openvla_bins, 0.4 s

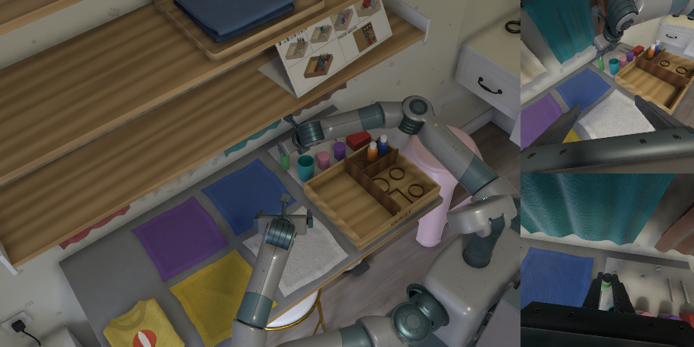R 88 -89 1958, -27 13 95, 82 -49 30, 22. L 75 122 1645, 10 -13 99, 99 -1 -10, 128. Base. Camera 1588, -8 -62 -78

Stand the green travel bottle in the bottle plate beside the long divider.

129 123 122 128 128 128 34 128 128 128 128 128 128 255 128 128 128
